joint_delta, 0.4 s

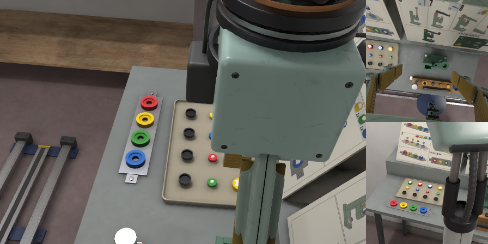R joints -13 35 96 0 50 13, 803 185 276, 0 0 -100, 0 -100 0, 148. Torso joints 146. Camera 756 -47 635, -5 72 -70, 99 10 3

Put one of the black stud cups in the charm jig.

R442516510499475559448
